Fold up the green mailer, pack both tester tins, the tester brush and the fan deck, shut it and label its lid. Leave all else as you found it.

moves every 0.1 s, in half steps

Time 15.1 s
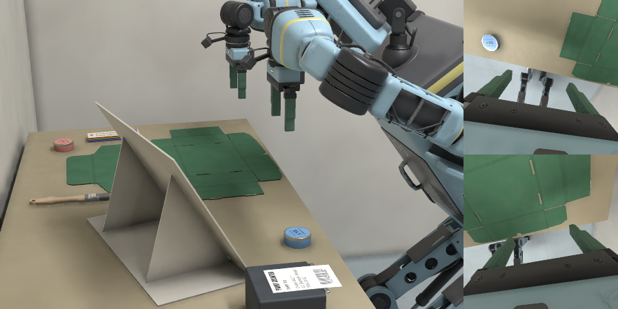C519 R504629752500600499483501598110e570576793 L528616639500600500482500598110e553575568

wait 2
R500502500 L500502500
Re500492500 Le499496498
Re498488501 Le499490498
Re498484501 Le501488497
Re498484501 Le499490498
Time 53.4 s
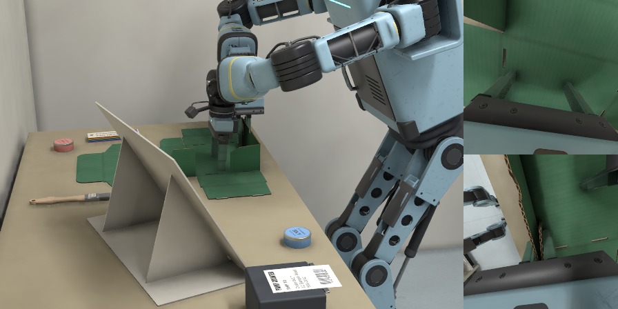C519 R509663743501599490401499483010e503585822 L490664709492600499482500598097e535586649

R494458501
R487424502500506500500
R476414505502518498514
R449420510505538497500e494450507
R422438515509558498516e495456503
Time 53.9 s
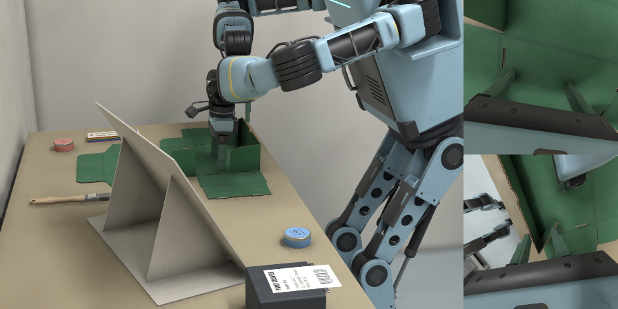C519 R505647744501600491400500492040e502575825 L490664709491600499482499598099e535586649

R398462522511574498500e496472497
R387484524509582496517e498488491
R389508524507586497500
R398528522502588498516
R408548522500590498500
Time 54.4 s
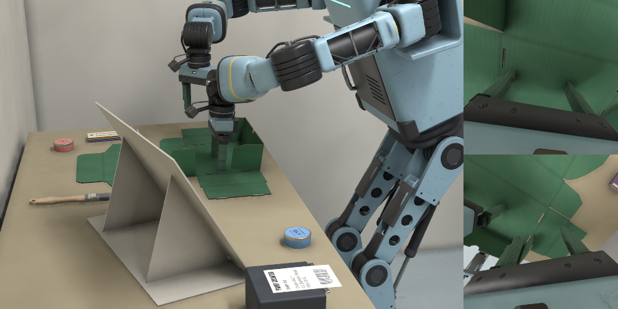C519 R476643750501600499426501567085e502573822 L490664709492600499482500598099e535586649

R414558521498588498515e500532480
R423568517496580499500e501534476
R436574514496568499510e502540472
R460572508498542500500
R485564501500516502500
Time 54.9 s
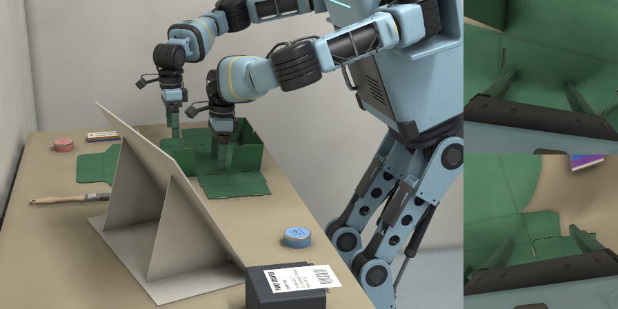C519 R458660755502600496482504598109e502583815 L490664709492600499482500598099e535586649

R496548497
R498532498
R498516498
hold
hold
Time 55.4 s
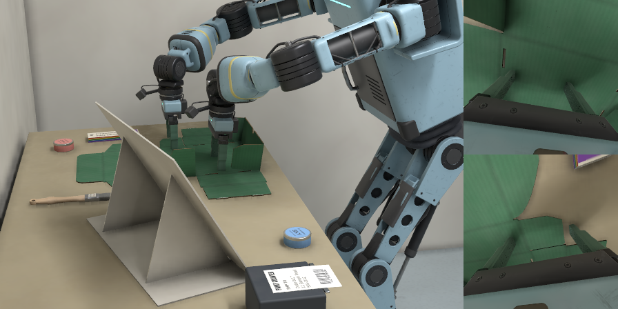C519 R457666754500600497484503599109e503587814 L490664709491600499482500598099e535586649

R500504490 L503524496
R500502482 L501526496
R500502478 L501528496
R502502482498500502500
R502498490492496511500
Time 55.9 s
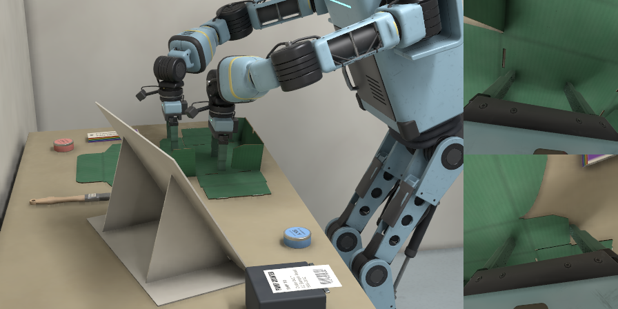C519 R458666752500600497484503599110e503587811 L490664709491600499482500598099e535586649

R504492493483490521500
R506490493478488528500e508490573
R505488495476490528500e511490567
R499486494478506516500
R489486492483522505500
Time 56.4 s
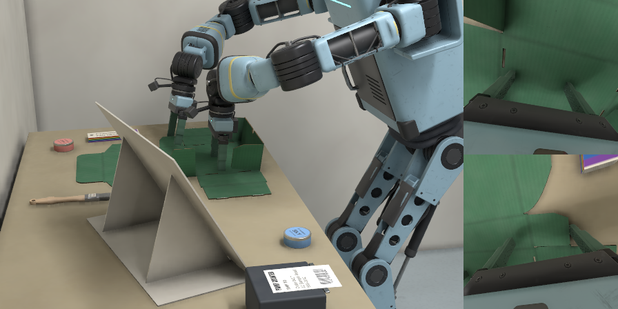C519 R459663752480596482476513596110e505585826 L490664709492600499482500598099e535586649

R486490491484530497500
R486488491485530495500
R496480489485510485500
R505470485487486473500
R511460476490474467500
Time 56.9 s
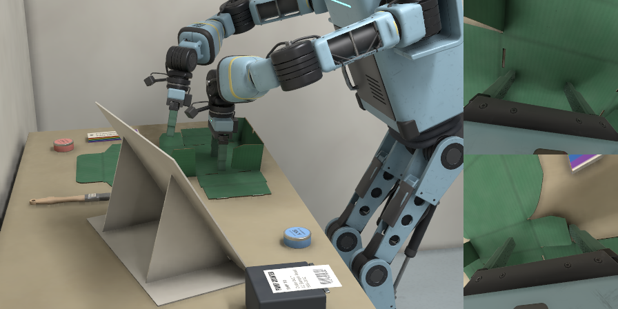C519 R456658751487595473493526596110e505585828 L490664709492600499482500598099e535586649

R513456466496474471500
R514460450502482482500
R513470437506492491488
R508484438507498497500 L503528496
R506498448508500502475e492488449
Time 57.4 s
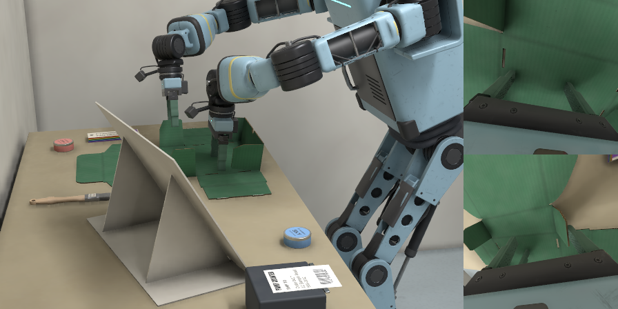C519 R460649739505597475484525595098e502582814 L490664709491600499482500598099e535586649

R504510460e494494458
R502520462502500500474
R503538464
R503552466500498500475
R501558476
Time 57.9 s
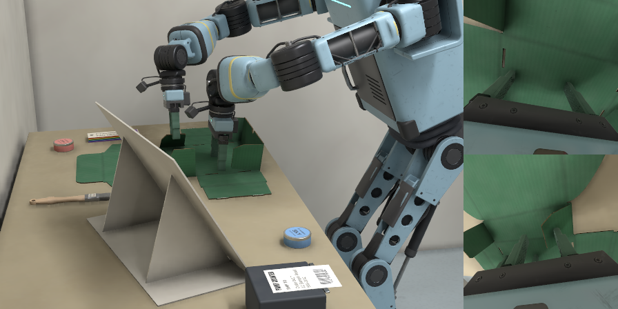C519 R461654730504597478484522596052e502585803 L490664709491600499482500598099e535586649

R499554484500500500489
R497534493
R498510500
R496494507502500500500
R494480519504500501500
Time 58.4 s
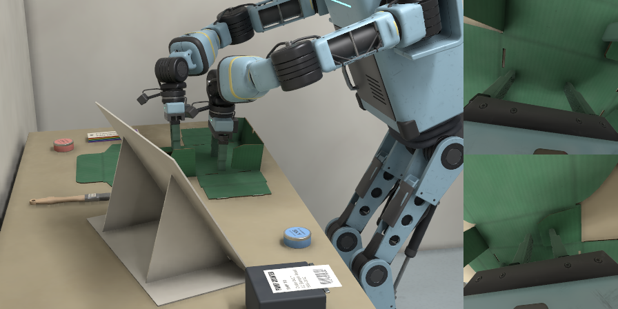C519 R462662728504598479484522596034e503588800 L490664709491600499482500598099e535586649

R490468537510500502500
R487468553514500501500e490466531
R486480560520500500500
R482492560523500499493
R478502547522500492500
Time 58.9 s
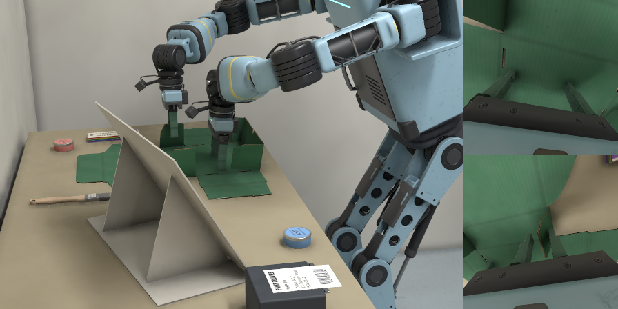C519 R459656741503600493483507598027e501582806 L490664709491600499482500598099e535587649

R477510532519500488473
R485510513510500490500
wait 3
R496504499
hold
hold
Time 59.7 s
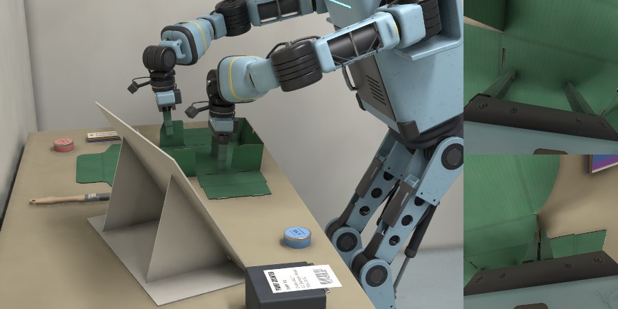C519 R456657746509600501483500599002e501582800 L490664709491600499482500598099e535587649

R508496502499500506505
R524490505500500512500
R544484507498500518500
R558486508496500520505e500476571
R568494508496500520500e503480566
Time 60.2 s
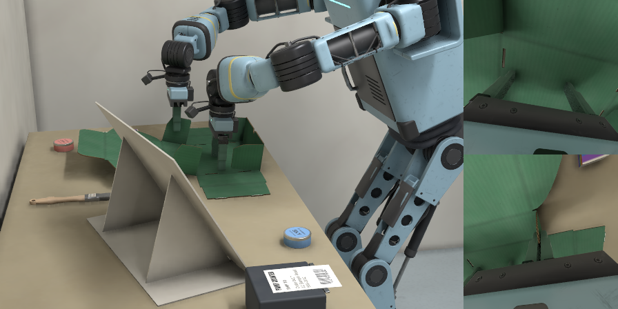C519 R463654747493600500484499599003e501578814 L490664710492600499484500599099e535586649

R570506506496498520500e505490554
R570522506494496517500
R564536505495496515500
R551548502498496510500
R535556501
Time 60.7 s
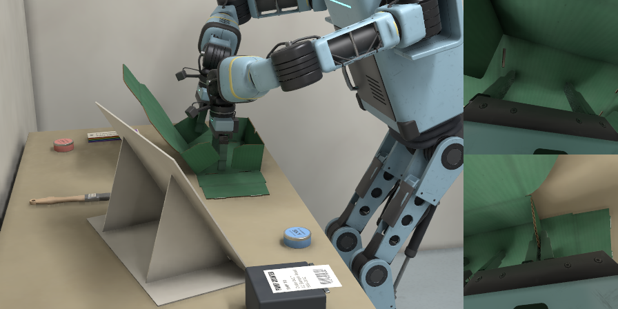C519 R477657750473596496485500599003e503579824 L490664710492600499484500599099e535587649

R519552498
R511548498499498496500
R507544497
R503540496
R501530496e502508492
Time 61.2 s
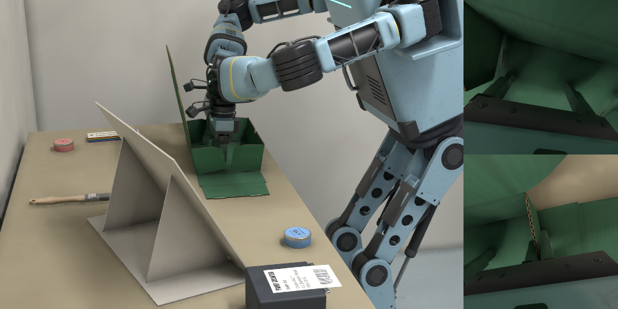C519 R481665750473596496485500599003e503584824 L490664710491600499484500599099e535587649

hold
hold
hold
L499514494
L499496494
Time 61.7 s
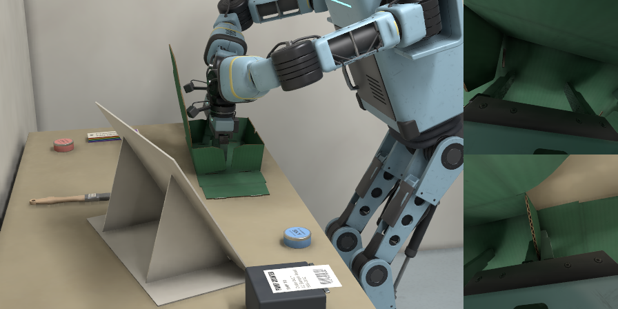C519 R481665750473596496485500599003e503583824 L490664710491600499484500599099e535586649

L497462493499500506500
L495424497497502514493e499452477
L490400498496504522500e499436473
L483394494497504526485e503436474
L469396494497504526500e504442480
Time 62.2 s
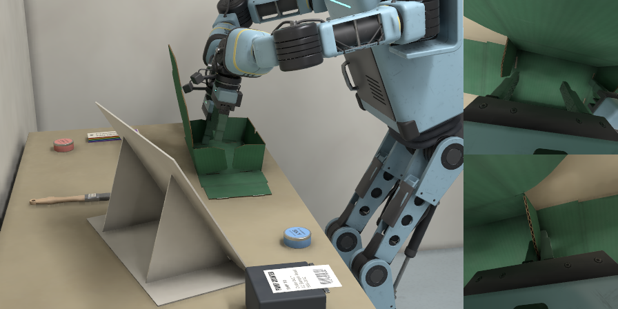C519 R481665750474596495484500599003e503583823 L488641708474597497486500599083e535575643

L456402493497502526492e502448490
L448410494495500525500e499452496
L441418490495500525493e498458502
L425450489496500520500e494478511
L407482487500500512500e489496522
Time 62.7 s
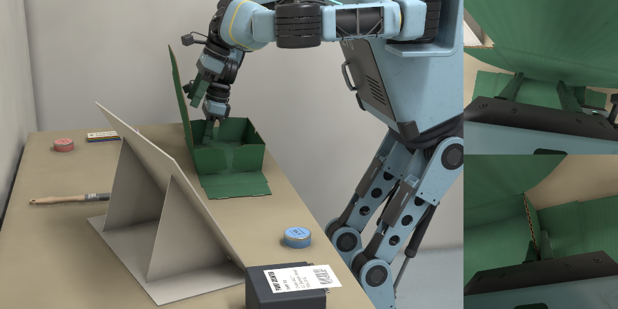C519 R481665750474596495484500599003e503583824 L472621706455589493486500599068e535563643

L401518486e483516533
L403536486e482526539
L419552488e481534541
L443552488e488530530
L497530477501500494497
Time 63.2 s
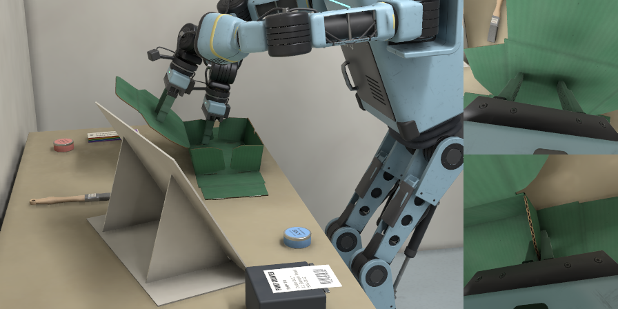C519 R481665750474597495484501599003e503583823 L453630703454589494486500599068e531569652

L550504463500500488510
L585490452502500482505
L597490446502500478510
L599496436503500474500e549484422
L594506427503500474512e554488423
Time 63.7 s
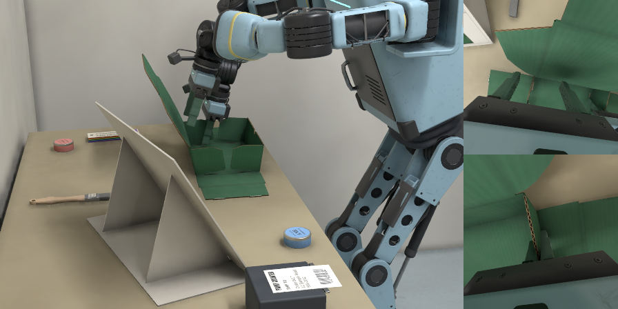C519 R481665750474596495484501599003e503583823 L473629691468595496487500599080e540567635

L588518420503498476500e558498426
L585528415503498476508e561506431
L581532414503500476500e564510437
L576538418505500476507e565512444
L564564436506500479500e548526463
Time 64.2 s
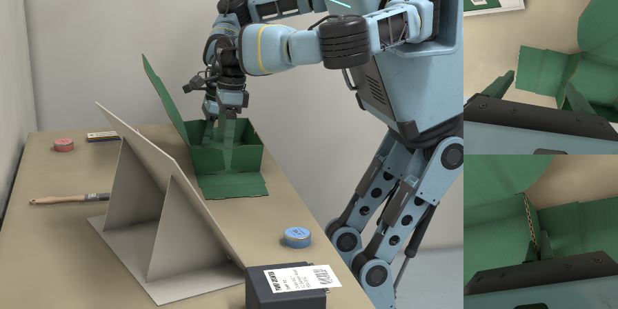C519 R481665750474596495484501599003e503583823 L495635669488599499486500599102e556568618

L549588459506500481506e531536480
L533600480505500485500e511542496
L518598493506500489500e499542506
L508584500
L500564502
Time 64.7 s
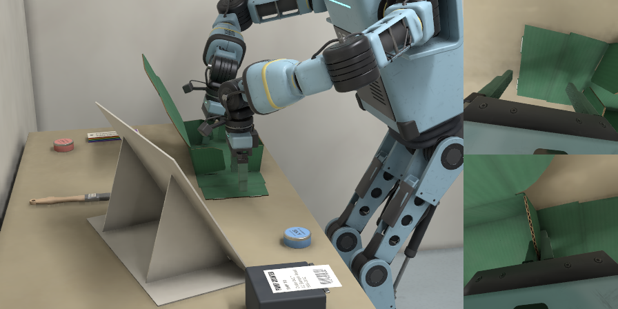C519 R481665750474596495484501599003e503583824 L504660663500600504486496599108e560578616

L498544502
L498528502
L498514502
hold
hold
L497506505502502500500
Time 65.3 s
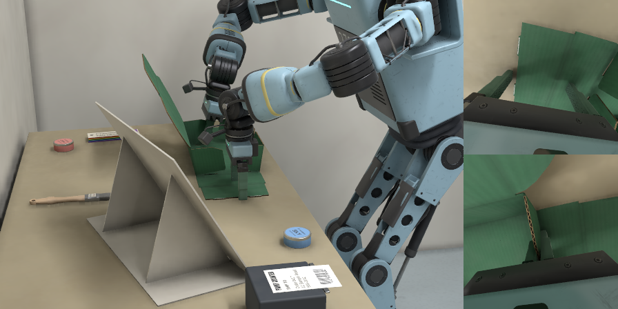C519 R481665750474596495484501599003e503583823 L503665664500600503486497599108e559581617

L494504509
L492502517
L492502519502502502500
L498498512505506513500
L500492508511510527500
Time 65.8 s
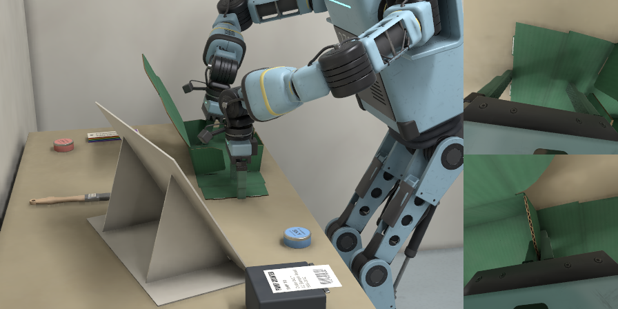C519 R481665750474596495484501599003e503583823 L503664665496600504488496599109e559581617

L503490507514512533500
L503488507514510533500
L495486505514494521500
L487486505516478509500
L481486504518470504500e509496494
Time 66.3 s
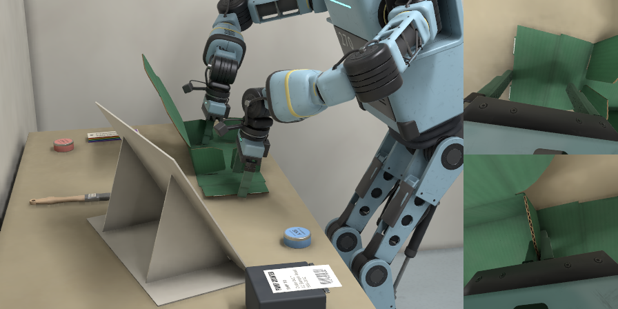C519 R481665750474596495484501599003e503583824 L503661666475596512490485598109e570582610

L483486503516472501500
L491478506518492489500
L497466514521516476500
L498456528518526471500
L497452542511526474500
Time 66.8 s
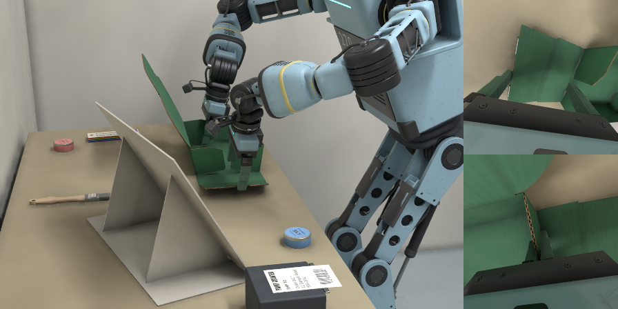C519 R481665750474596496485500599003e503583824 L502654667488596525482473594110e568579611

L493454566503518484500
L486464587495508493500e441484537
L486484597486502497500e428488553
L485504595480500498500e421494566
L488532587478500498500e423508576
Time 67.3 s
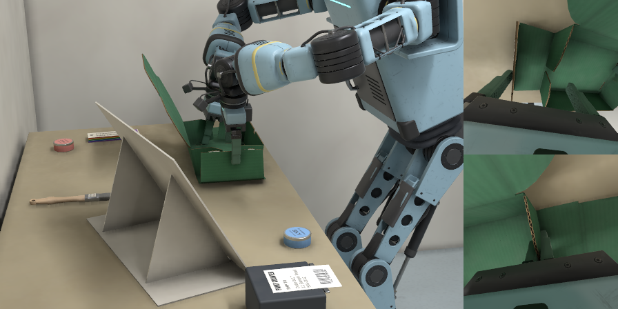C519 R481665750474596495484501599003e503583824 L500648687498598517487483598108e551575623

L488552577478500498500e430518582
L492560558482500496500
L496556538490500498500
L505528505
L515500475
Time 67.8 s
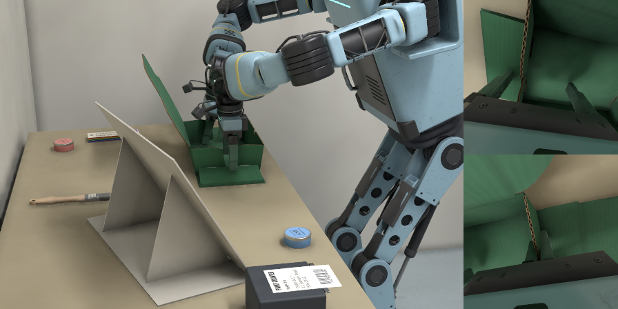C519 R481665750474596495484501599003e503583823 L499660699500600504487496599108e540581637

L529486449500500500500
L539490437
L542506435e546490444
L540522445e542498455
L524534470
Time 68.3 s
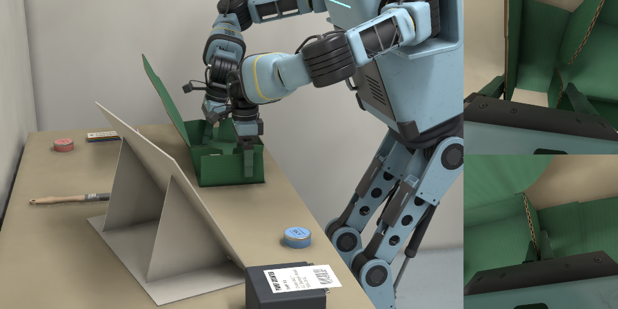C519 R481665750474596495484501599003e503583824 L509659684499600504487496599108e551578624

L507538495
L497526516
L493510525
L494502517
hold
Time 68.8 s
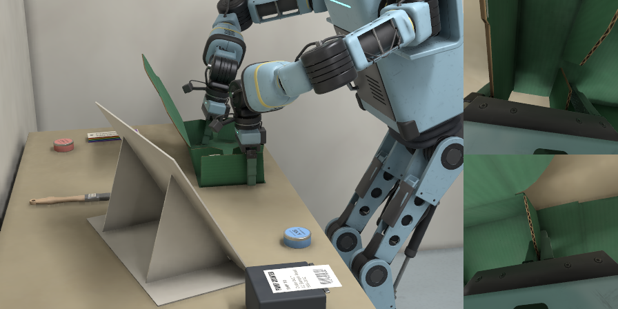C519 R481665750474596495484500599003e503583824 L509664686500600503486497599109e550581626

hold
L496492509506502501500
L496480509512502502500
L496470509520500504500
L496468507525502505500
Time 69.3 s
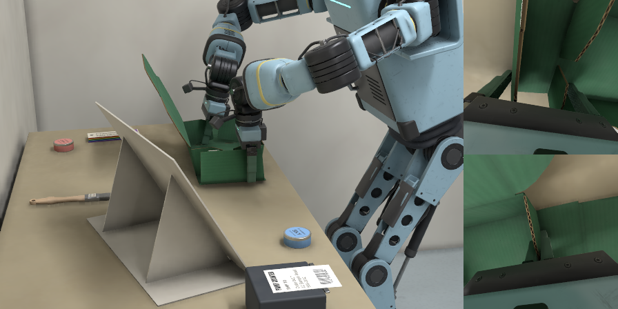C519 R481665750474596495484500599003e503583824 L509661686499600509486491599109e552581623

L499474506522506513500
L501482504514508523500
L501486504510508529500e537494471
L501486504509506528500
L495484505508492520500
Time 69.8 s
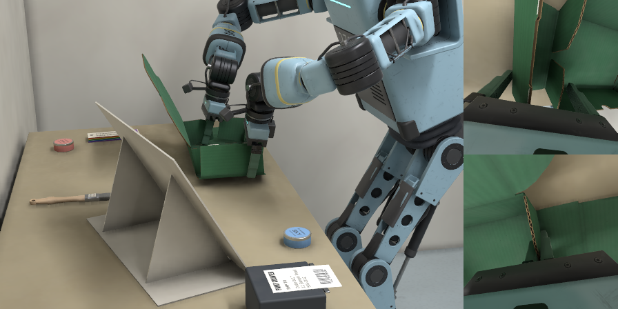C519 R481665750474596495484501599003e503583824 L510656687481596522495477597109e562579615

L487486505510476512500
L483486505511468506500
L483486505511470504500
L491478514518492493500
L496468528528516481500
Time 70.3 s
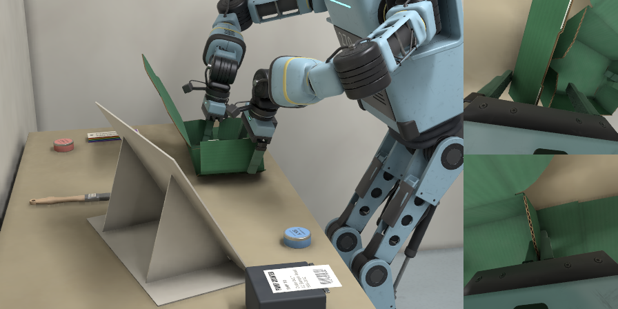C519 R481665750474596495484500599003e503583824 L508652688473593526477468592109e565581613

L497460544531528476500
L495460556531530480500
L494464558533520488500
L493470545535510497492e502512500
L496488518
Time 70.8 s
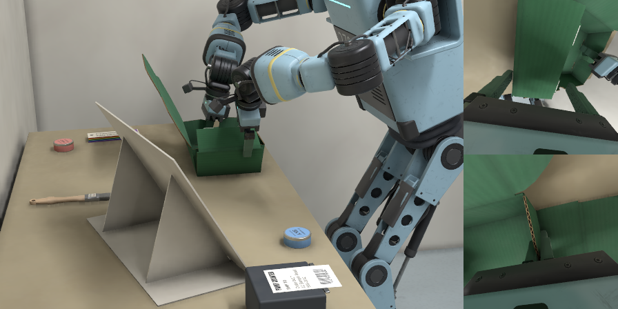C519 R481665750474596495484501599003e503583824 L507642699493584554489445583106e562580615

L499506496506500501460
L501512486498500500460
L501514484494500499471
L500510490
hold
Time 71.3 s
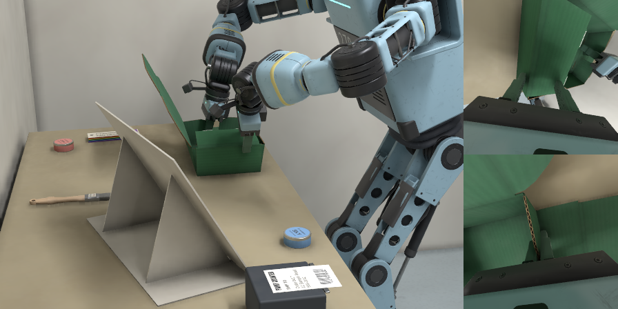C519 R481665750474596495484501599003e503583824 L508644697493584554489445583058e563581614

hold
L500498502504510501500
L504494503508520500508
L511488504511536498500
L517486506513552498524
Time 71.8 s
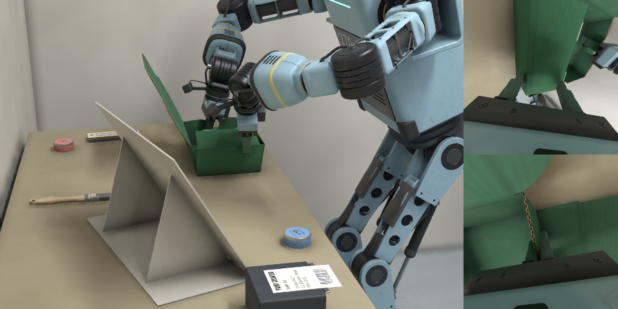C519 R481665750474596495484501599003e503583824 L509643697502581558501442581067e563582614

L520488504510562500500
L520494500502566502519e464498527
L523500499491566506500
L521506496479560512506
L519518496465546521500
